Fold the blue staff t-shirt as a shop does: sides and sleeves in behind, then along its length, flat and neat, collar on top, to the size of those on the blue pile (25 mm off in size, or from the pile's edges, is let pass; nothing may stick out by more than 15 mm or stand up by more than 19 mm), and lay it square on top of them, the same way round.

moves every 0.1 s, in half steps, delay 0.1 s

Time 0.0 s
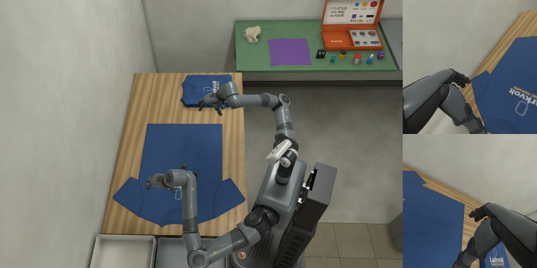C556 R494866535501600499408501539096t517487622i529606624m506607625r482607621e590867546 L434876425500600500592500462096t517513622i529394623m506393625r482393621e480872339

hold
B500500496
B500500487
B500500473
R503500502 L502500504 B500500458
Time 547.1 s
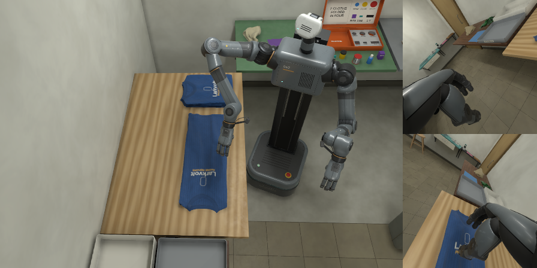C556 R512887489500600500461500408052t517513624i527581625m506581625r484581621e496799591 L630887435500600501539499592047t517485624i526422625m506422625r485422621e679887520

L500500500 B500500427
B500500434
R503498499 B500500441
B500500451
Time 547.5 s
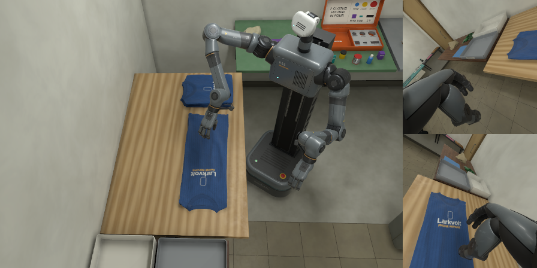C556 R491887516500600500442500419052t517513624i527581625m506581625r484581621e498799619 L594887438501600501558499581047t517485624i526422625m506422625r485422621e661887510

L504500500 B500500461
R502500497 B500500473
L504500498 B500500484
R503500495 L504500498
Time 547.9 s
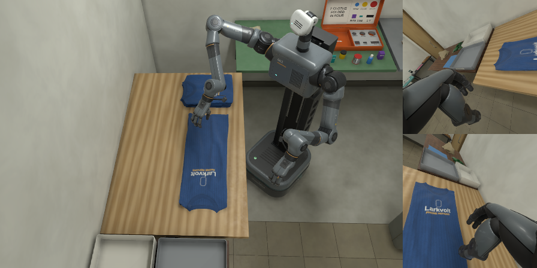C556 R482886534500600500432500427052t517513624i527581625m506581625r484581621e502799634 L575886443501600500568499574047t517485624i526422625m506422625r485422621e651887506

L504500498
hold
hold
hold
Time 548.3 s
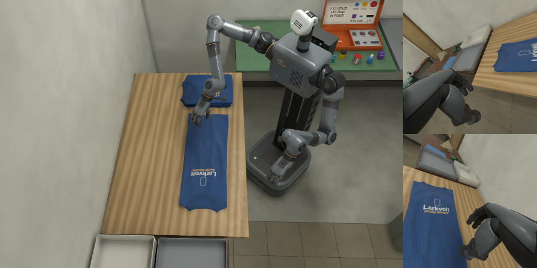C556 R482886534500600500431500427052t517513624i527581625m506581625r484581621e502799635 L574886443501600501568499573047t517485624i526422625m506422625r485422621e650887506

hold
R498502496500496500500t500495500i500504500m500504500r500504500 L488502512500498500500t500503500i500497500m500496500r500496500
R497504493498492499500t500490500i501510500m500510500r499510500 L477504523501494503500t500509500i501491500m500491500r499491500
R493508491499490497500t500489500i501511500m500511500r499511500 L467506532501492503500t500513500i501487500m500486500r499486500
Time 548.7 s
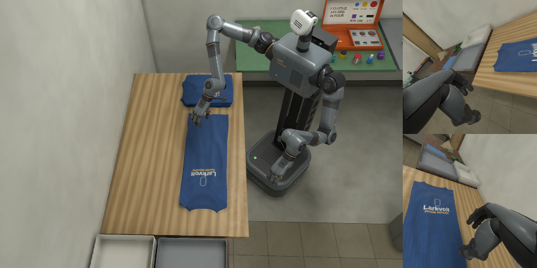C556 R482887534500600500432500426053t517512624i527582625m506582625r484582621e502799635 L574887444501600501568499573048t517486624i526421625m506421625r485421621e650887506

R491508492499488497500 L461508537501492503500
R492508490499486497500 L458508540501490503500
R493508489498484496500 L456508542501490503500i500498500
R494510487498484496500 L454510545501490503500
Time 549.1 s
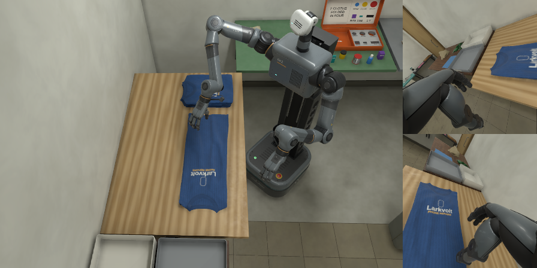C556 R480888532502600500439501421074t517502624i528592625m506592625r483592621e502800633 L565888452498600501563500578073t517498624i528409625m506408625r483408621e645889509

R491512488499484497500 L452510548502488504500
R489510487499482497500 L449510551502488504500
R490510485498482496500 L446510552502488504500
R490512485498482496500 L444512555501488503500e478496501
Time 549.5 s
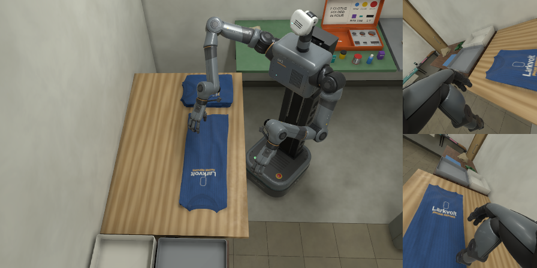C556 R478891529504600499450501413075t517501624i528592625m506593625r483592621e501800630 L555890462496600502556501583075t517499624i528408625m506407625r483407621e639890514

R490512485498480496500 L443512557500488504500e482492491
R490510485498480496500 L444512555501486505500e479490488
R489510484498480496500e499498471 L443512557504486505500e474486482
R489510484499480497500 L443512557502488504500e470484484
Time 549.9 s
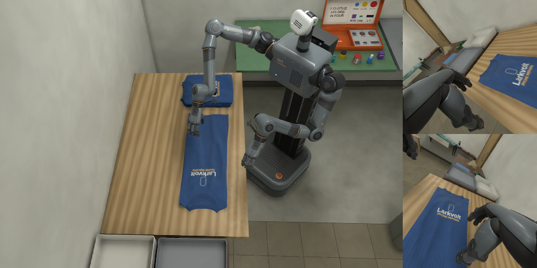C556 R476893526508600498463501407075t517501624i528592625m506593625r483592621e501798624 L542893474493600501547502588075t517499624i528408625m506407625r483407621e634889513

R489512484499480497500 L440512557501488505500e465482488
R489512484498480496500 L440512557501486505500e460478485
R489514487498480496500 L443512557502486504500e456474483
R492512486498480496500 L444510555502488504500e454472484
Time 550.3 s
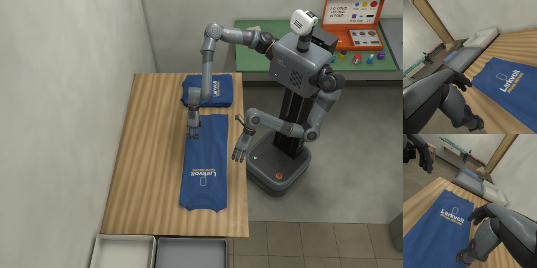C556 R474896522511599498477500403075t517501624i528592625m506593625r483593621e499802619 L529895486489599502538503592075t517499624i528408625m506407625r483407621e627885510

R490510485499480497500 L447510554502488504500e453468486
R490510485499482497500 L449510551501488503500e452466487
R490508485498482499500 L450510549502490504500e451464492
R491508488497484498500 L453510547502490504500e452464495
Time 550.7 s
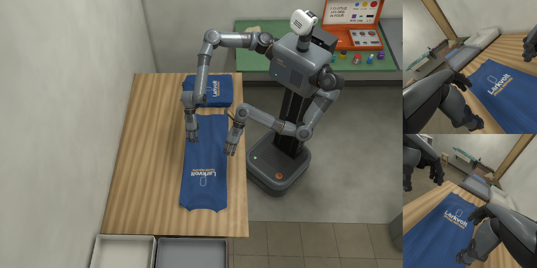C556 R472898519514599499492500400075t517501624i528592625m506593625r483593621e498811617 L517898498487599501529503596075t517499624i528408625m506407625r483407621e616878507

R493508489498486496500 L457508544501490503500e454470507
R493508489499486497500 L459506541501490503500e458482524
R492506490499486497500 L461506537502492504500e463488531
R493508491498488499500 L466506533502492504500e468490530
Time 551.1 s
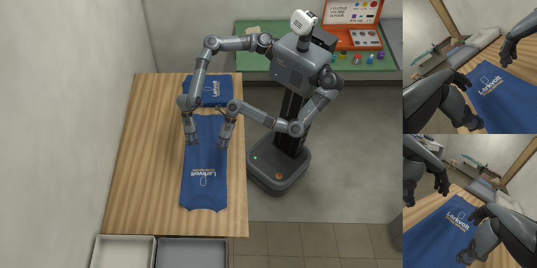C556 R470900516516599499503498400075t517501624i528592625m506593625r483593621e497818613 L507900508485599501521503598075t517499624i528408625m506407625r483407621e606872508

R495506492498490499500 L474506529501494503500
L485504517
R501500498 L495500504
hold
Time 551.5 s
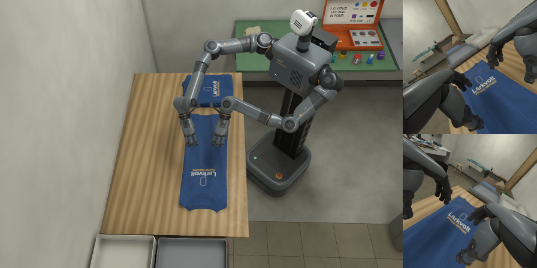C556 R469902514518598499510497401075t517501624i528592625m506593625r483593621e498822609 L501901513483599501517502598075t517499624i528408625m506407625r483407621e600870514

hold
hold
R500506500e500506500 L500508500e500508500
R500520500e500520500 L500520500e500520500
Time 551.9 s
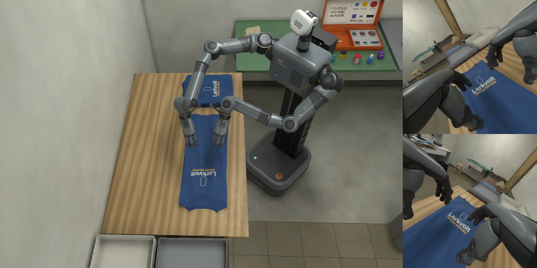C556 R470902514517598499510497401075t517501624i528592625m506593625r483593621e498822609 L501901513483599501517502598075t517499624i528408625m506407625r483407621e600870514

R500536500e500536500 L500536500e500534500
R500546500e501544498 L500546500e502542501
R500550500e501546498 L500550500e502544501
R500548500e501546498 L500546500e502542501
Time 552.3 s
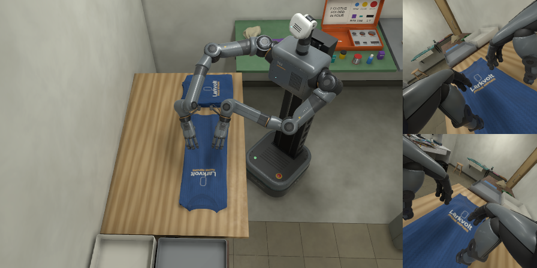C556 R470909514517598499510497401075t517501624i528592625m506593625r483593621e498829609 L501908513483599501517502598075t517499624i528408625m506407625r483407621e600876514

R500542500e501542498 L502542501e500540500
R500538500e500538500 L502538501e500540500
R500536500e500538500 L500538500e500540500
R500536500e500538500 L500538500e500540500
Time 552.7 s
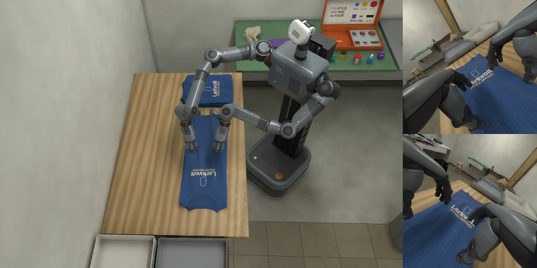C556 R469919514517598499510497401075t517501624i528592625m506593625r483593621e498838609 L501918513483599501518502598075t517499624i528408625m506407625r483407621e600885514

R500540500e500540500 L500540500e500540500
R500540500e500542500 L500540500e500540500
R500538500e500540500 L501538498e500540500
R500530500e499534502 L502530501e498538499
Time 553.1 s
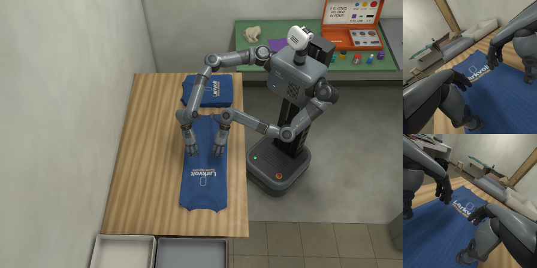C556 R469927514517598499510497401075t517501624i528592625m506593625r483593621e498847609 L501927513483599501517502598075t517499624i528408625m506407625r483407621e600894514

R500518500e501524503 L502518501e497528498
L500504500
hold
hold
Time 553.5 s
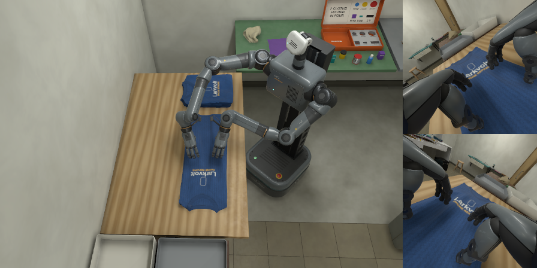C556 R469932514517598499510497401075t517501624i528592625m506593625r483593621e498852609 L501931513483599501517502598075t517499624i528408625m506407625r483407621e600900514

hold
hold
R503506499 L497506501
R504512500 L496512500
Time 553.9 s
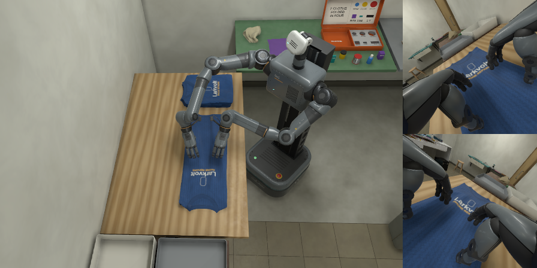C556 R469932514517598499510497401075t517501624i528592625m506593625r483593621e498852609 L501931513483599501517502598075t517499624i528408625m506407625r483407621e600900514

R507516500 L496516500
R507518500 L496520500
R505522499 L496522500500498500500
R504524500 L496522500
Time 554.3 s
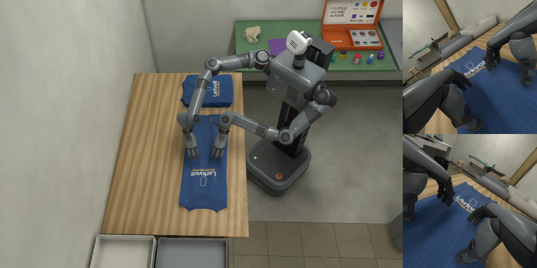C556 R470935514517598499510497401075t517501624i528592625m506593625r483593621e498853609 L500935513483599501517502598075t517499624i528408625m506407625r483407621e600900515

R503524499 L497522501
R500522500 L498524499
R500520500 L500524500
R500520500 L500522500
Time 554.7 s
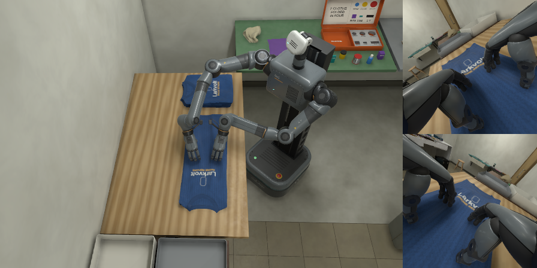C556 R471940514517598499510498401075t517501624i528592625m506593625r483593621e498856608 L499940513483599501517502599075t517499624i528408625m506407625r483407621e600901516

R501518498 L500518500
R500514500 L500514500
R500508500 L502510501
L500508500500500500500m500501500
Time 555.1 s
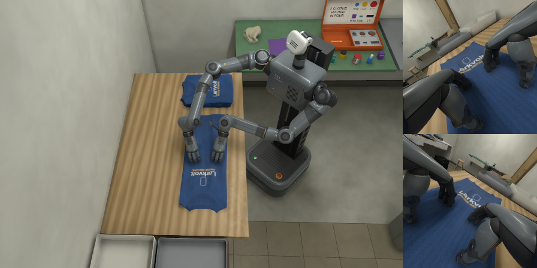C556 R471943514517599499510497401075t517501624i528592625m506593625r483593621e498859607 L499943513483598500517503599075t517499624i528408625m506407625r483407621e600901517

Lr500501500
L501508498
Lm500501500
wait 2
R500508500t500501500 Lm500502500
R500510500
hold
Rr500500499
hold
Rt501502500 Lt499501499
Rr500501500
hold
Rr500501501 Lm500502500
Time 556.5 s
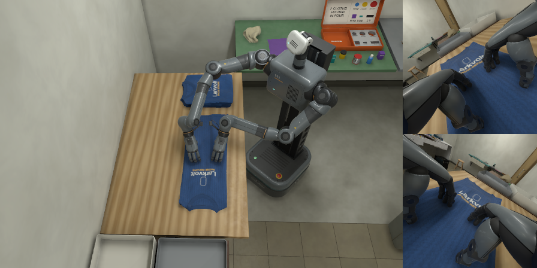C556 R471943514517599499510497401075t517500623i528592625m506592624r483592620e498859607 L499943513482598500517503598075t517499623i528408625m506407624r483407621e600901517

Rt500502500 Lt499500500
hold
Lt499500501
Rt500504500m500499500r500500501 Lt499497501m500502500r500501500
Rt500507500i500496499m500495500r500495500 Lt500493500i500504500m500506500r500505500
Rr500496500 Lt500495500
Rt499507500i500496500m500495500 Lt500495500i500505500r500505500
Rt499507500i499493500m500495500r500495500 Lt500494500i500505500m500505500r500505500
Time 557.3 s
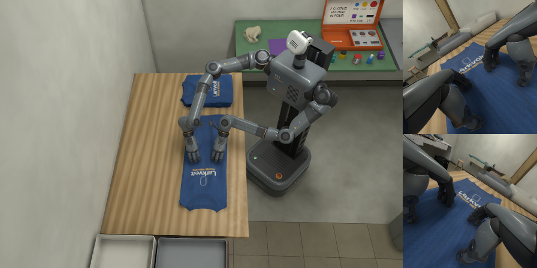C556 R471943514517599498510497401068t517504623i527589624m506590624r484590621e498859607 L499943514482598500517503598069t517496623i527410625m506411624r484411621e600901517

Rm500495500 Li500505500m500505500r500505500
Rt500506500m500495500r500495500 Li500505500m500505500r500505500
Rt500505500i499494500m500495500r500495500 Lt499494500i500505500m500505500r500505500
Rt500505500m500495500r500495500 Li500505500m500505500r500505500
